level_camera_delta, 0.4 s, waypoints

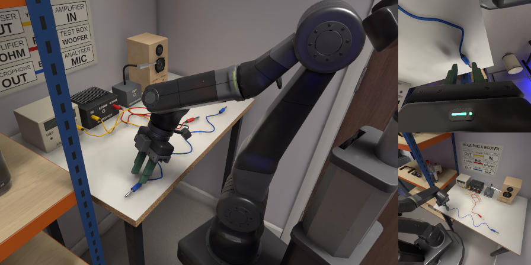R -122 528 556, -37 89 -28, 61 0 -79, 33. Camera 573, 4 56 83, 100 -7 0

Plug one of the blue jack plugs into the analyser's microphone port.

R491529493500501500500
